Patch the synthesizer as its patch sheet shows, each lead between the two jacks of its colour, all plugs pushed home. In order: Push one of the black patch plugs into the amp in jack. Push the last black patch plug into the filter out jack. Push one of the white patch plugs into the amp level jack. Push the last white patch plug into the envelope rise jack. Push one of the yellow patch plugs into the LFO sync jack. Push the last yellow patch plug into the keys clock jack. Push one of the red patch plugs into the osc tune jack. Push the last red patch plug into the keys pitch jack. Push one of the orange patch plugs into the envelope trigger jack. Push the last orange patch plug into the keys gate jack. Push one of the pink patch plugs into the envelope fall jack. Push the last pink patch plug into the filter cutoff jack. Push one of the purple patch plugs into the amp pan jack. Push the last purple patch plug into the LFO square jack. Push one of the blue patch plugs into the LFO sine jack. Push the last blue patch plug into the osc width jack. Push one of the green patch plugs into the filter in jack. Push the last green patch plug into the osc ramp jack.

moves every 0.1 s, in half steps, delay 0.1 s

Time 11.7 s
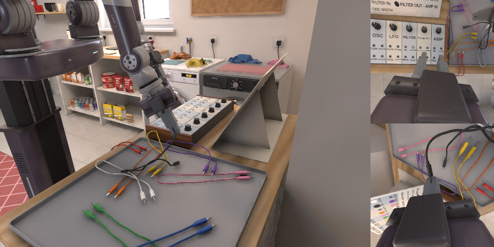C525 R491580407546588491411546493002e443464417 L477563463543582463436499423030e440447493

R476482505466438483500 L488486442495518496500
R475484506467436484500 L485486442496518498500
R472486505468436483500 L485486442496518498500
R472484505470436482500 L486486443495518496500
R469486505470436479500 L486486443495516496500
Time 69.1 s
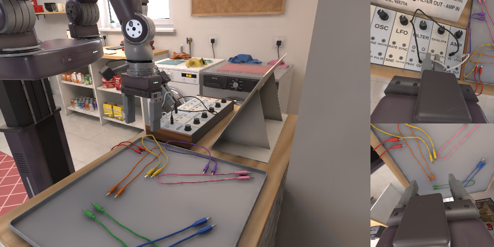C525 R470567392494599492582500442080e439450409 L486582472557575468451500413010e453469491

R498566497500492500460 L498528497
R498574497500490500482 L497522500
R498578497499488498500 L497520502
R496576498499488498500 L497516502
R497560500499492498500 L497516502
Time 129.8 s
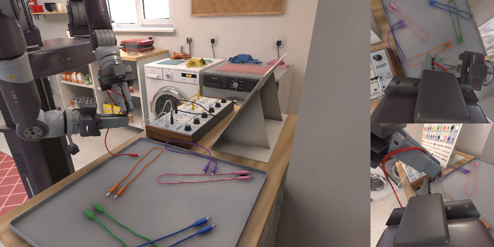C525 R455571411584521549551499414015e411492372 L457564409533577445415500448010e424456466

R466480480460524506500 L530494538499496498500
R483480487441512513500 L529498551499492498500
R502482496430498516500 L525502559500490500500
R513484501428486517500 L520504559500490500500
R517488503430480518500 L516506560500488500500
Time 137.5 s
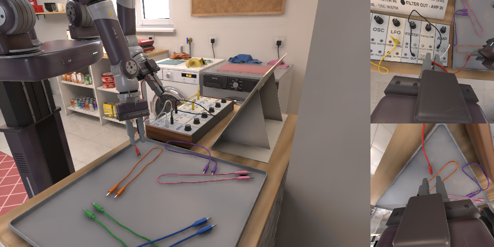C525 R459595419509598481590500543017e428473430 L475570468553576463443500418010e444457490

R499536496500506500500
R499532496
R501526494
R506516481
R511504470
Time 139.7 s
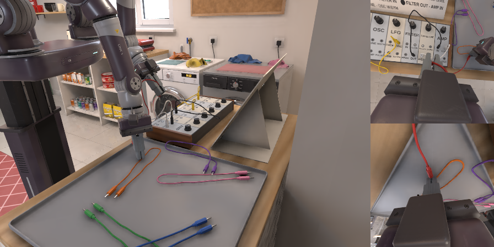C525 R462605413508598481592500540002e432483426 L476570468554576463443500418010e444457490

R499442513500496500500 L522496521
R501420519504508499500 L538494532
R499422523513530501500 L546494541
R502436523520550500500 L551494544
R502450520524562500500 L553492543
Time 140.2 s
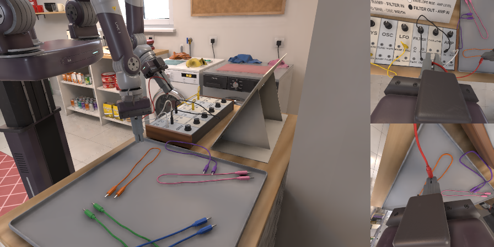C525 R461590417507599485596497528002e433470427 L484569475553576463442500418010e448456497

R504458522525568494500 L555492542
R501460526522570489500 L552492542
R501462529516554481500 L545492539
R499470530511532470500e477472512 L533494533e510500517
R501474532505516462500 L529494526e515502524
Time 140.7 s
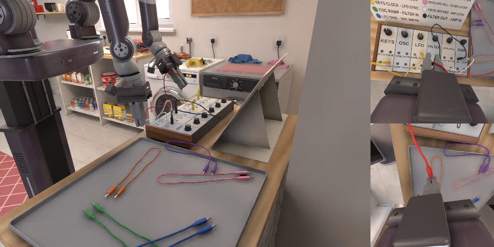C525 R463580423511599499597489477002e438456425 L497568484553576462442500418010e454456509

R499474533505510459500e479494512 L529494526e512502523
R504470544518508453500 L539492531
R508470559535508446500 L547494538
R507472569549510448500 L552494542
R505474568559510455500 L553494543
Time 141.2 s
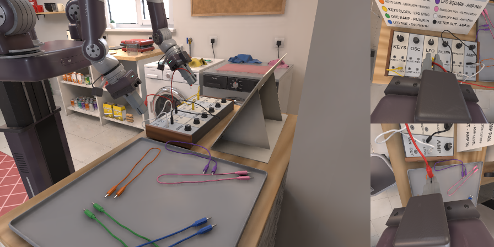C525 R464573435553584510580455460002e432454428 L508567493553576462442500418010e457456516

R502478565566508462500 L550498543
R501482560571506469500 L547504542
R503484559575504478500 L542520541
R503486559576498485500 L531534537
R503490562575492491500 L513550528
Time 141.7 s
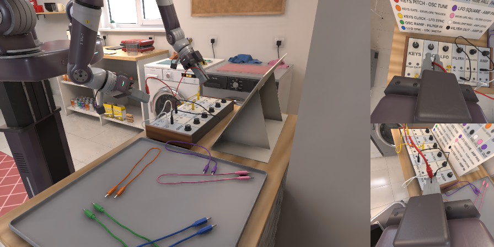C525 R466568450574550546564469430002e437470422 L520570503553576462442499418010e462461524

R499494564571486493500 L497556517
R499498557552482497500e508566504 L491548509e512530503
R498500546532484499500 L491532504
R497500527514490500500
L496502501
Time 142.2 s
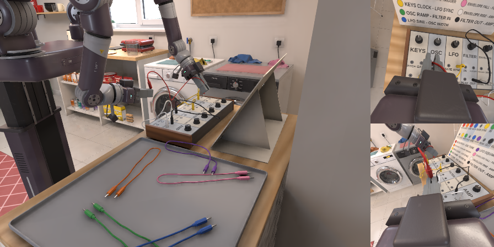C525 R467567465568521570571499430002e440488420 L521582507553576462443500418010e466471528

R498500501500498500500 L497498500
hold
hold
hold
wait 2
R499498498 L498498497
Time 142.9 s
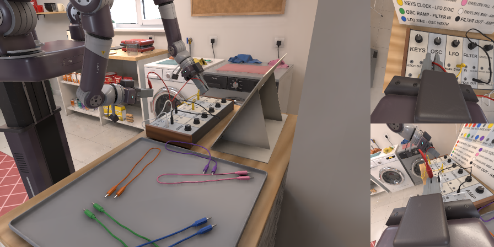C525 R467567465568521571572500431002e440488421 L520582507553576462443500418010e467472528

hold
hold
R497498500
hold
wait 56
L496512498
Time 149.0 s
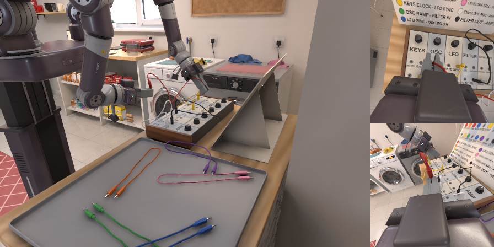C525 R467567465568521571572500431002e440488421 L520582507553576462443500418010e467472527

L497526495
L498530497
L497524500
L496520501
L497516500
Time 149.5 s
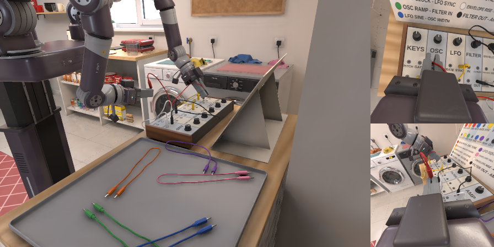C525 R467567465568521571572500431002e440488421 L520587506553576462442500418010e468477527

L497508500
L496506501
hold
hold
L496510501
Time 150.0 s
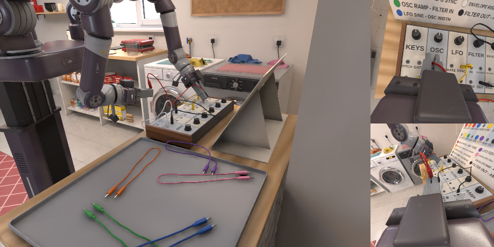C525 R467567465568521571572500431002e440488421 L520590506554575462443500418010e469479527

L497520500
L497524500
L496524501
hold
L496512501
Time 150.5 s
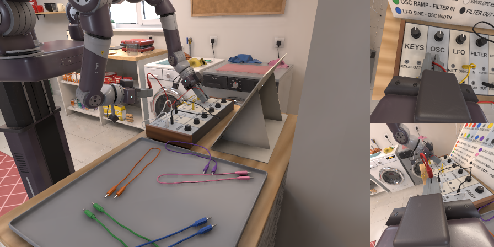C525 R467567465568521571572500431002e440488421 L520592506554575462443500418010e469482527

L496504501
L497496500
L497494500
hold
hold
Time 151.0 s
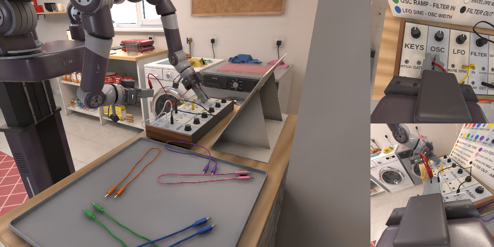C525 R467567465568521571572500431002e440488421 L521592506553576462443499418010e469481527

hold
hold
L496502501
L496510501
hold
hold
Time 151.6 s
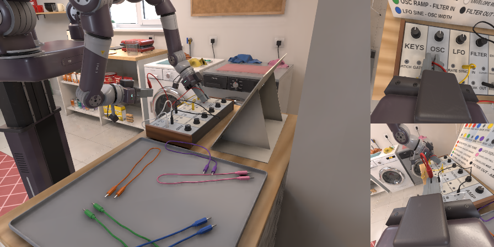C525 R467567465568521571572500431002e440488421 L521592506554575462443500418010e469482527

L496506501
L497502500501500502510
L497500500500500500508
hold
hold
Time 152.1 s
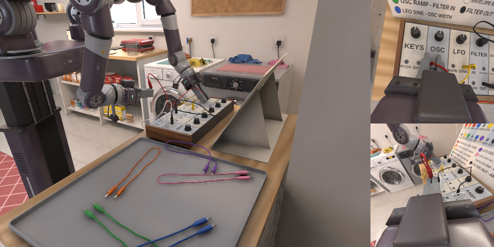C525 R467567465568521571572500431002e440488421 L521592506554575462443500418018e469482527

hold
hold
L495494503
L479472512
L459446522
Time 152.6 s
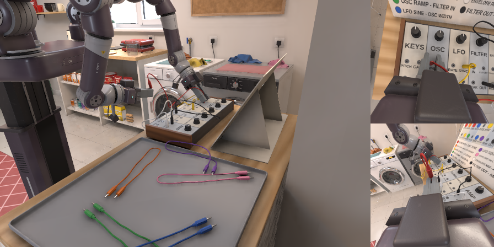C525 R467567465568521571572500431002e440488421 L520592506554575462443500418018e469482527

L436426521501502502500
L423418509501504502500
L413424481500506500500
L409434455500506500500
L409446435500508503500
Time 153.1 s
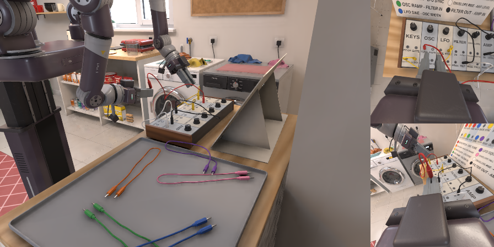C525 R467567465568521571572500431002e440488421 L502573507553576462441501419018e461463530

L409450425500510503512
L410454422498510501500
L408454423500510500500
L408454423498510501500
L409454420498510501500
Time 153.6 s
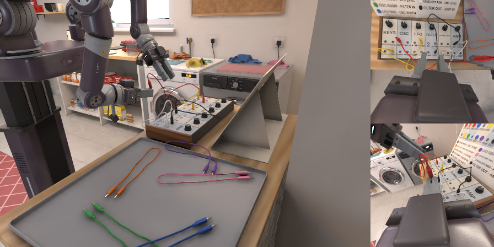C525 R467567465568521571572500431002e440488421 L480560489550576459435501424030e448448516

L417456415498508501500
L427462412498506501500
L454474422498506501500
L481488440
L497496468
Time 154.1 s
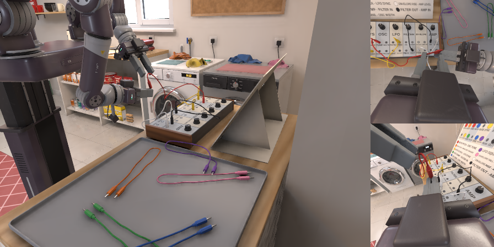C525 R467567465568521571572500431002e440488421 L463552469547576456432501427030e431439500

hold
hold
hold
hold
L497498500
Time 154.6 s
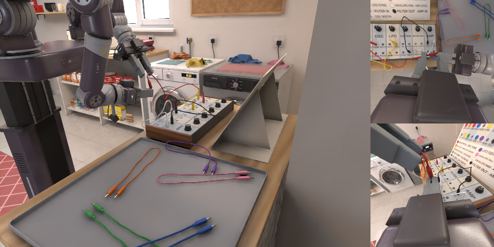C525 R467567465568521571572500431002e440488421 L463552467547576456431500427030e429439497

hold
hold
hold
L513522483500500500503
L525544470
L525542473
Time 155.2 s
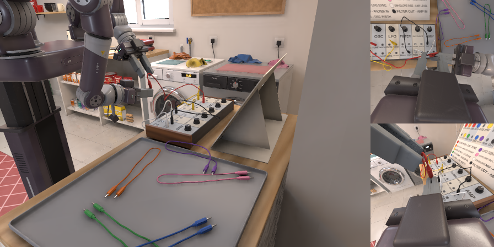C525 R467567465568521571572500431002e440488421 L464553466547576456431500427033e431440496

L514522485500500500486
L507508500
L503500508500500500481
L503498508
R501496502500500500513
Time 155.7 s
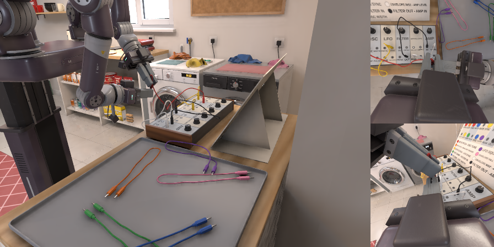C525 R467568465567521571572500431002e440488421 L469559462547577456431500428010e436446492

R500498500
R497498500
hold
R497496495499502498500 L501498504
R491488470492510499500 L520496525
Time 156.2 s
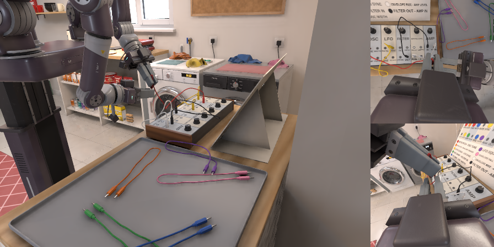C525 R467567465567521571572500431015e440488421 L469559462546577456431500427010e436446493

R489480439480520497500 L545494549
R498482418459526498500 L569494569500498500500
R507490407440526499500 L583496578500496497500
R504498406430520506500 L588498582500494497500
R497502406427516511540 L589498584502494499500
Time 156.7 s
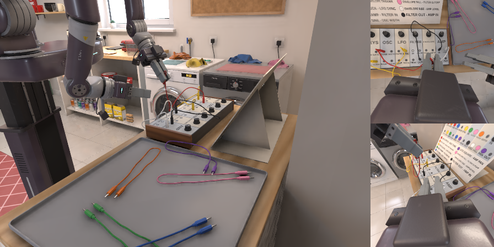C525 R466564449578536551560479423015e435477414 L482559474547576456431499427009e444446505

R488502408427512518540 L588498582502494499500
R481502405429508524540 L588498582502494499500
R473504401430504533525 L590498581500492497500
R469504394434504542500 L590498581
R463504384447508553500 L589498579499494498500
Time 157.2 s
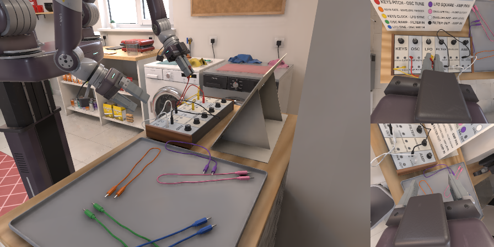C525 R463565424571569512562446443080e426457415 L506559495549576458435500424009e453449521

R459504374460512561500 L589502579500492500500
R464504371482510567500 L584520575502492499500
R471502371501504570500e511476436 L572542569500494497500e520532525
R477500364505494565500e525498421 L543574550500496497500e539580534
R480500362501484556500e524522426 L515596531499496498500e535586524
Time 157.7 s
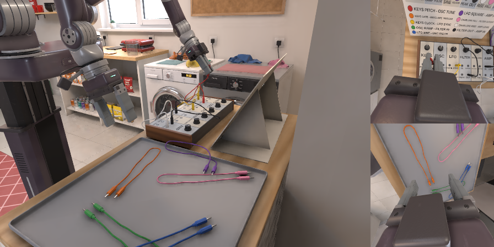C525 R455566394527596489583471453080e422445408 L527564515551576460438500421009e462460533

R487496386500484542500e507530448 L496588515e524574513
R487496423495490528500e511524467 L490556507e511550505
R490496463e507512490 L491526501500498497500e507524500
R495496486e505508497
Re503504500
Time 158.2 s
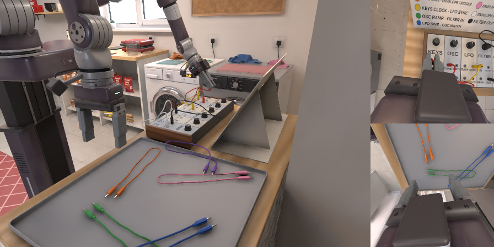C525 R452567370497600491593500462080e425449395 L529581520552576461440500420009e468475538

R500498500498498501500
hold
hold
R494522502500500500460 L496512498
R491546504500500500460 L496524498
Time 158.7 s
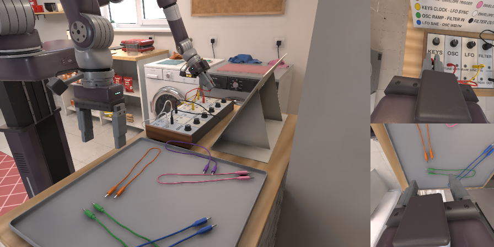C525 R452566369496599490593500463080e425449396 L529582520553576461440500420009e468475537

R488566504500502500460 L498528497
R488574504499502498476 L500520500
R486580505 L497518500
R485576506 L498516501
R488558504
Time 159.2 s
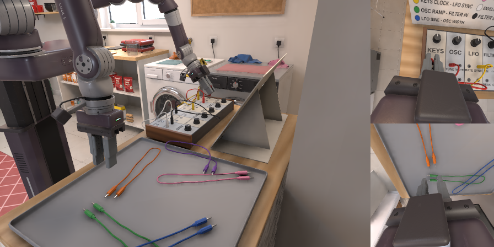C525 R450583370495599490593500462026e430462391 L528588519553576461440500420009e469481537

R491538501 L496506501
R496518501
hold
hold
hold
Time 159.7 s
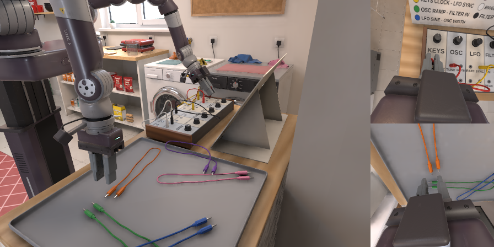C525 R448593370496599490593500462026e432470390 L529589519553575461440500420009e469482537

R498498501502500499500
R498502501502500499489 L496506501
R494518495500500500500 L496514501
R492534489 L497520500
R490540485 L497524500
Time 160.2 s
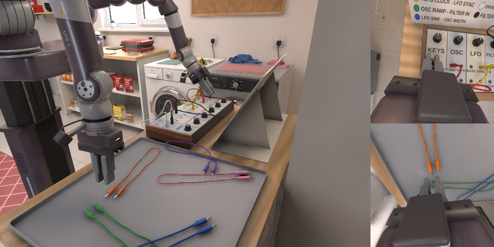C525 R448594370496599490593500462015e432471389 L529590519553575461440500420009e470483537

R493536487 L497526500
R497532492 L497522500
R499526496 L497516500
R499516498 L497508500
R500506500 L497500500
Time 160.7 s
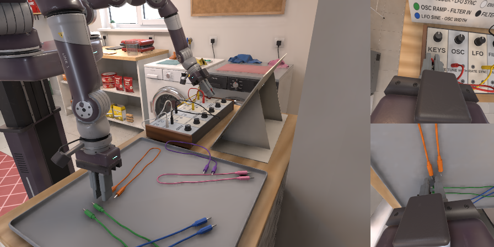C525 R446604367496599491593500462015e432480385 L529591519554575461440501420009e470485537

R501500502 L499498498
hold
hold
R497498500500500500485
hold
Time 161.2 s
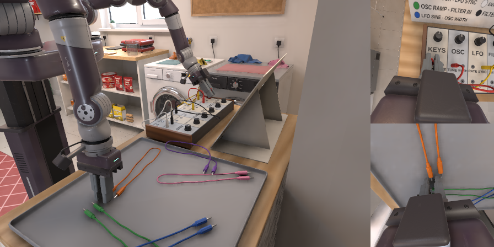C525 R446605367496599490593500462015e432481385 L529591519553576461440500420009e470484537

hold
hold
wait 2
L497506500
R498496501 L497512500
R499474506500498500500 L497514500
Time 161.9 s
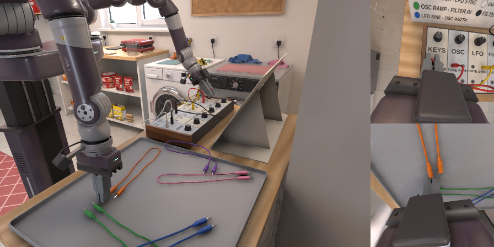C525 R446605367496599490593500462002e432481385 L529591519553575461440500420009e470484537

R504448512
R504432517503506498500 L497510500
R503432518507518495500 L499504498500500503510
R502444513510532493500 L498504497500500503509
R500456514510542490500
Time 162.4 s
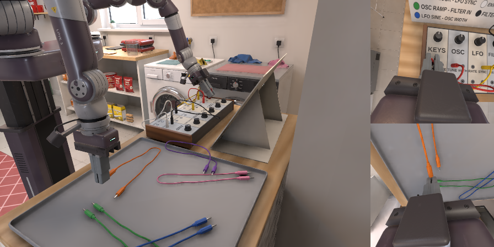C525 R447591370498600493589498455002e431469387 L529591519553575461440500420019e470484537

R499462516503544483500 L497498500
R500462517495538479500 L492492503
R501464522487522472500 L480474514
R504468526484506467500 L467456523
R505468531484496464500 L450438516500502500500
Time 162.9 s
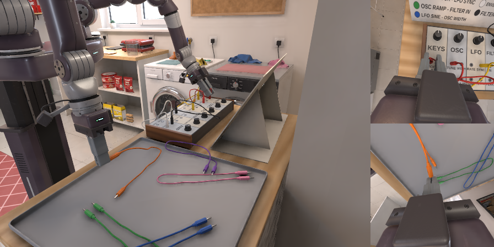C525 R448582374515598488571481432002e427458390 L527589520553576461440500420018e469482538

R508468539493492456500e458490520 L428424495500506500500e486456508
R509470543504492450500 L413426461501508502500
R508476549516494450500 L413442420501510502500
R510480545525498453500 L420460388501512502500
R510488542532500455500 L424474377498514501500
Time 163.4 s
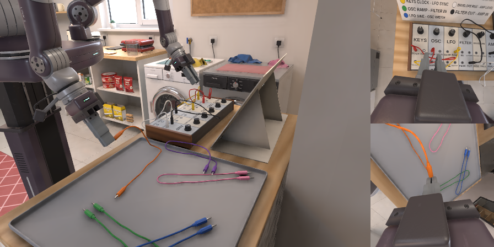C525 R450574385551585489561455434002e419456392 L508573512551576459436501423018e462463535

R511490539536502457500 L426478376498514501500
R506490540539504458500 L424476377498514501500
R504490539541504461500 L421476377498516501500
R502490538542502463500 L421476377498516501500
R503492535543498467500 L423476378498516501512
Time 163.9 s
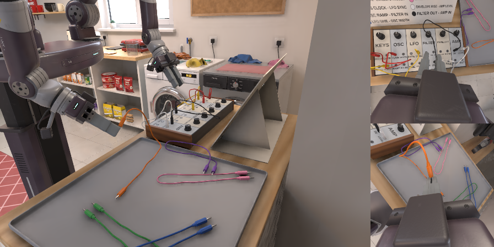C525 R453572394578561511543460419002e413467379 L489567480545576454428501431018e455454512

R504494534544496469500 L423474378498516501500
R506496535545492470500 L424474377498514501500
R505496538543488471500 L423476378498514501500
R504496539545484473500 L423474378498514501500
R502500540545480477500 L424474380498514501500
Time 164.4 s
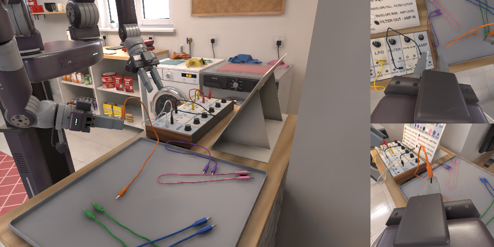C525 R455571403589530534540483410002e409485369 L470561449539577449420501440030e439449489

R502502540537480483500 L425474379498512501500
R504504539523482491500 L429478376498512501500
R504502529511486495500 L441480387498510501500
R500500517 L461488415
L480492445498504501500
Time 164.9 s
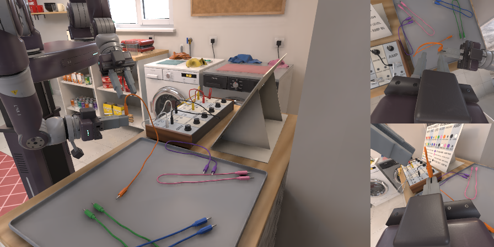C525 R456571411585510552552500415002e412498368 L454556419535577446415501447030e422447475

L491496474
hold
hold
hold
hold
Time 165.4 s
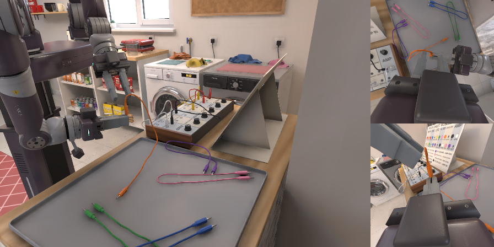C525 R456571412585510552552500415002e412498368 L453556415534577445415500448030e420448472

hold
R500498503 L498498504
L499498506
R498498504
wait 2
L511524485500500500495
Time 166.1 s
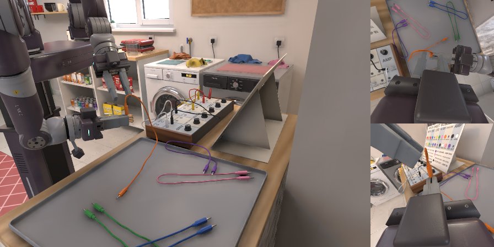C525 R456571412585510552552500415002e412498369 L453556415534577445415500448030e420448472

L522546469
L522542472
L514522485
hold
L498500501499500498475
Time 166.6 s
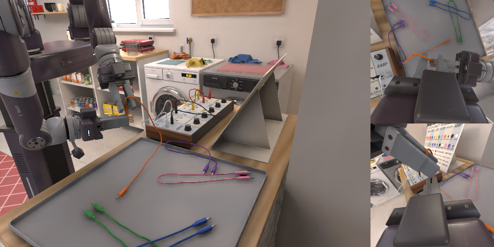C525 R456571412585511552552500415002e412498369 L457563409533577446415500448025e424456467

L497498502
hold
hold
R500498503500500500513
hold
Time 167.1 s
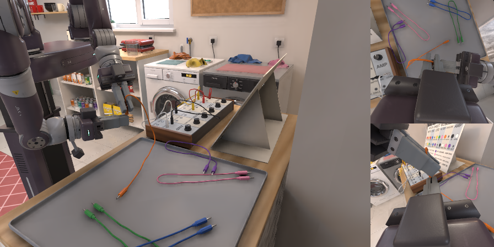C525 R456571412585510552552500415002e413498369 L457564409534577445415500448010e424456467

hold
hold
R494498499500502500500 L501496504
R478492486494516502500 L514496512
R460488475486530505500 L527494525
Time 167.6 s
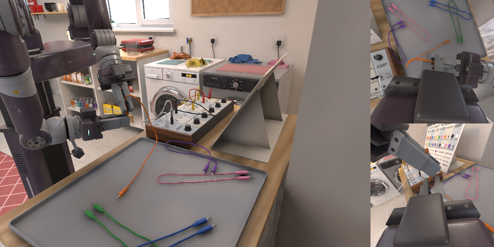C525 R456571412585510551552500414015e412498368 L457564409534577445415500448010e424456467

R463486472467532512500 L532496541500494500500
R476488477451526521500 L530498555500488500500
R489490481441516528500 L524504564500482500500
R494490482439506531540 L521506566499478498500
R499490478438498534540 L516508567499476498500
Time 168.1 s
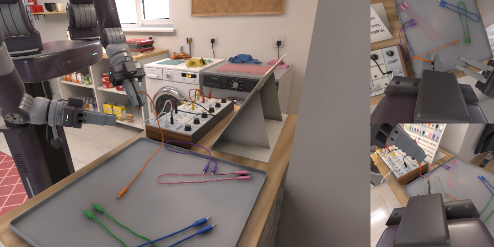C525 R449569405591534524533476409015e404485369 L464564420537577448419500442010e429454472

R501488477438492534538 L513508567500476500500
R502488479440488536500 L513508567500474500500
R505488479442486539500 L515508568502474499500
R508488477443484541500 L513506569500472497500
R511486475447484543500e532420596 L513506569499472498500
